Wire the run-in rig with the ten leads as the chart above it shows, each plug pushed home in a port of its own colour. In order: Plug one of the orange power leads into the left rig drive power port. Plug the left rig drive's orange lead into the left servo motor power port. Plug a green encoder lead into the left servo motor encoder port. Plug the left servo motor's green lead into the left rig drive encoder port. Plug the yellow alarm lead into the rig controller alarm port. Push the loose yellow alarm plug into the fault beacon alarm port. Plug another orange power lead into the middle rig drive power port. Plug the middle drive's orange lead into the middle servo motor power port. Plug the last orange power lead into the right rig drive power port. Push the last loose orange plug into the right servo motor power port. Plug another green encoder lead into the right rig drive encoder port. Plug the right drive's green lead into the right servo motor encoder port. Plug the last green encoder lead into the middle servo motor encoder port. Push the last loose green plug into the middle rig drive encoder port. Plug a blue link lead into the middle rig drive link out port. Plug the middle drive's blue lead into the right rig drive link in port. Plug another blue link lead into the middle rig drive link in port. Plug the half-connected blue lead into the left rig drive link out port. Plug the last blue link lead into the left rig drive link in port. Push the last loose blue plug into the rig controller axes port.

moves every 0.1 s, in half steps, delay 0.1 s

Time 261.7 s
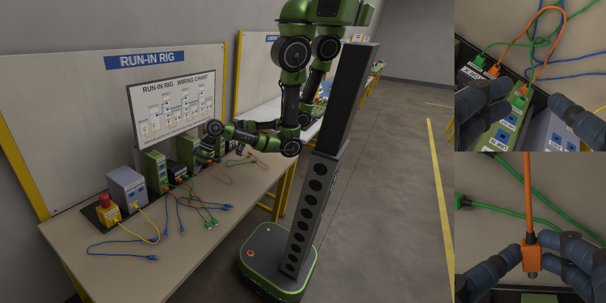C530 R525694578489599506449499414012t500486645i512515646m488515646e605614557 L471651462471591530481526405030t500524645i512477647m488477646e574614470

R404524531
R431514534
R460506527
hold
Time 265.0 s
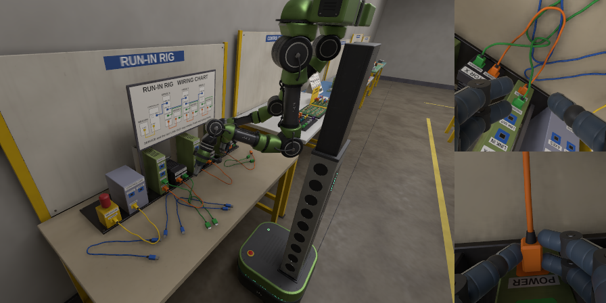C530 R505698589490599502443496418012t500486645i512515646m488515646e575602563 L472650461471591531481526405030t500524645i512477647m488477646e574614470

R500498503
R504498499
R506498495
hold
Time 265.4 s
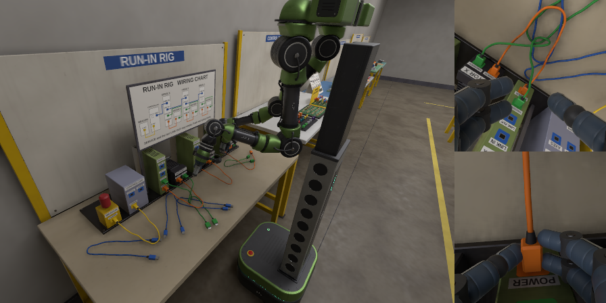C530 R505698589489599502443496418012t500486645i512515646m488515646e578603563 L471651462471591530481526405030t500524645i512477647m488477646e574614470

hold
R506498498 L504498499
hold
hold
hold
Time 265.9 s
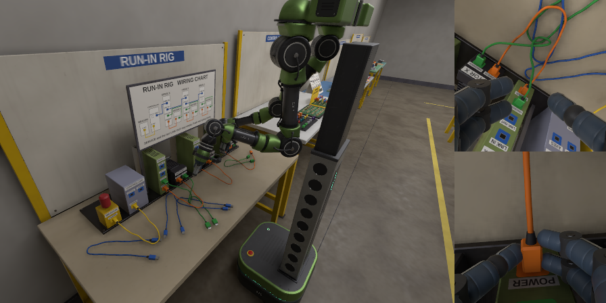C530 R505698589489599503443496418012t500486645i512515646m488515646e579604563 L471651462471591530481526405030t500524645i512477647m488477646e574614470

R503498500t500508497i500493498m500494498
R501496502t500499500i500499500m500499500
Rt500498500i500501500m500501500
Rt500498500i500503500m500503500
R501498502t500497500i500504500m500504500
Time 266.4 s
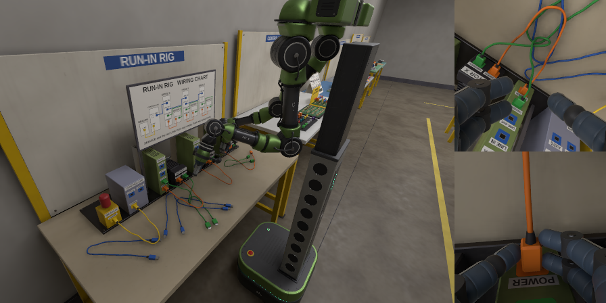C530 R505697589489599503443496418017t500484645i512517647m488517646e578603563 L471651462471591530481526405030t500524645i512477647m488477646e574614470

Rt500497500
Rt500496500m500501500
Rm500501500
R503496498t500498500
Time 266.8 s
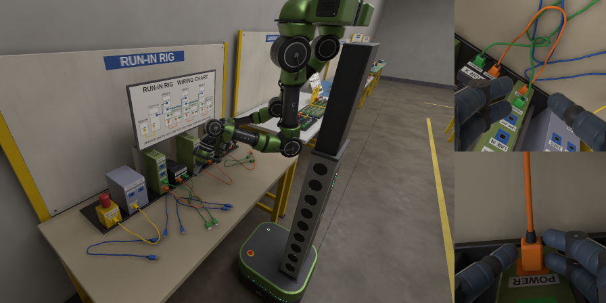C530 R505697589489599503443496418023t500480645i512520647m488520646e578603563 L471651462471591530481526405030t500524645i512477647m488477646e574614470

R510484493i500501500
R522472489t500499500
R539468489501506502500
R561472495502518503500
